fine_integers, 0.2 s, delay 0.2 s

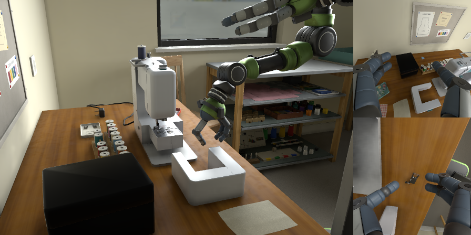R 458 -132 29, 0 -3 -100, -92 -40 1, 49, tips 0 -34 133, 12 33 134, -12 32 134. L 520 190 420, 93 -13 -34, -14 -99 0, 86, tips 0 52 146, 12 -51 146, -12 -51 146. Base. Camera 721 726 433, -16 -93 -34, -99 17 0
45774,-13203,2861,26078,-17014,246,4922,0,-3378,13272,1151,3282,13409,-1151,3225,13382,52001,19046,42040,25047,-1755,17551,8612,0,5205,14556,1152,-5117,14649,-1151,-5117,14649,0,0,0

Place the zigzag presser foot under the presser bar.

45296,-13954,2060,25380,-18789,466,3378,0,-2572,12960,1151,2448,13074,-1152,2538,13072,51996,19049,42045,25044,-1756,17558,8594,0,5171,14527,1152,-5120,14609,-1151,-5120,14609,5,-23,-1
